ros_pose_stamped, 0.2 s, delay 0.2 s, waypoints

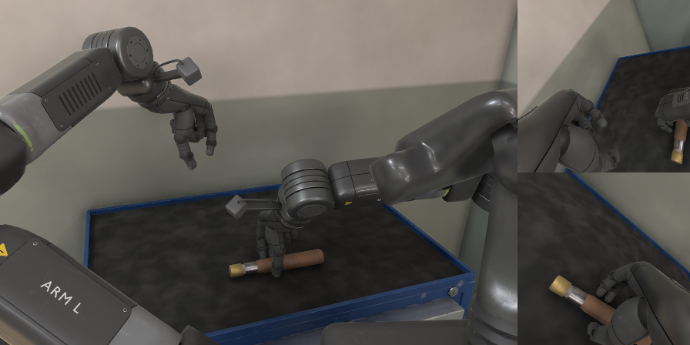R 446 164 21, 0 1 -100, 97 23 0, 37, tips 15 21 124, 24 73 126, 6 73 125, -10 41 61, -22 40 55. L 479 288 219, 4 -15 -99, -85 52 -11, 21, tips 15 -21 124, 15 -72 125, 6 -43 74, -10 -40 66, -22 -39 59. Camera -214 222 494, 91 -5 -41, -4 -100 1
right_pose: {position: {x: 0.4457, y: 0.1637, z: 0.0205}, orientation: {x: -0.622, y: -0.783, z: -0.001, w: 0.004}}
right_gripper: {position: 0.0371}
right_thumb: {thumb_x: 0.0154, thumb_y: 0.0209, thumb_z: 0.1242}
right_index: {index_x: 0.0237, index_y: 0.0731, index_z: 0.1257}
right_middle: {middle_x: 0.0063, middle_y: 0.0728, middle_z: 0.1251}
right_ring: {ring_x: -0.0097, ring_y: 0.0409, ring_z: 0.0610}
right_little: {little_x: -0.0220, little_y: 0.0399, little_z: 0.0551}
left_pose: {position: {x: 0.4786, y: 0.2880, z: 0.2186}, orientation: {x: 0.484, y: -0.872, z: 0.074, w: 0.018}}
left_gripper: {position: 0.0215}
left_thumb: {thumb_x: 0.0149, thumb_y: -0.0214, thumb_z: 0.1243}
left_index: {index_x: 0.0153, index_y: -0.0724, index_z: 0.1253}
left_middle: {middle_x: 0.0064, middle_y: -0.0434, middle_z: 0.0740}
left_ring: {ring_x: -0.0103, ring_y: -0.0400, ring_z: 0.0660}
left_little: {little_x: -0.0216, little_y: -0.0388, little_z: 0.0593}

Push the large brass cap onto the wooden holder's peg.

right_pose: {position: {x: 0.4438, y: 0.1590, z: 0.0506}, orientation: {x: -0.622, y: -0.783, z: -0.003, w: 0.006}}
right_gripper: {position: 0.0490}
right_thumb: {thumb_x: 0.0153, thumb_y: 0.0134, thumb_z: 0.1242}
right_index: {index_x: 0.0237, index_y: 0.0802, index_z: 0.1257}
right_middle: {middle_x: 0.0063, middle_y: 0.0802, middle_z: 0.1251}
right_ring: {ring_x: -0.0097, ring_y: 0.0407, ring_z: 0.0639}
right_little: {little_x: -0.0216, little_y: 0.0396, little_z: 0.0581}
left_pose: {position: {x: 0.4783, y: 0.2876, z: 0.2188}, orientation: {x: 0.482, y: -0.872, z: 0.078, w: 0.018}}
left_gripper: {position: 0.0213}
left_thumb: {thumb_x: 0.0151, thumb_y: -0.0212, thumb_z: 0.1243}
left_index: {index_x: 0.0152, index_y: -0.0723, index_z: 0.1252}
left_middle: {middle_x: 0.0064, middle_y: -0.0432, middle_z: 0.0732}
left_ring: {ring_x: -0.0094, ring_y: -0.0400, ring_z: 0.0647}
left_little: {little_x: -0.0213, little_y: -0.0388, little_z: 0.0592}
